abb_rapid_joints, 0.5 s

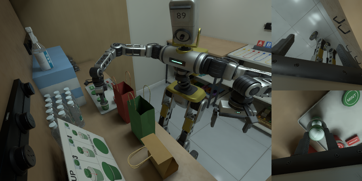R joints 102 44 -110 78 -79 81 -114, 527 -288 993, 0 0 -100, -57 -82 0, 38. L joints 105 95 -86 125 -80 106 -119, 291 396 1072, 0 0 -100, 50 -87 0, 110. Torso joints 445. Base. Camera 818 458 1574, -50 -64 -57, -74 66 -9
T_ROB_R: MoveAbsJ [102.4,44.4,-109.7,77.8,-79.2,81.5,-114.0], vmax, fine, tool0;
T_ROB_R: g_MoveTo 37.8;
T_ROB_L: MoveAbsJ [104.9,95.0,-86.3,124.6,-80.4,105.7,-119.2], vmax, fine, tool0;
T_ROB_L: g_MoveTo 110.0;
Set_torso [445.4];
Set_base [0.0,0.0,0.0];

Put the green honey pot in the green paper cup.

T_ROB_R: MoveAbsJ [100.7,44.8,-110.0,78.2,-80.1,79.5,-114.2], vmax, fine, tool0;
T_ROB_R: g_MoveTo 52.8;
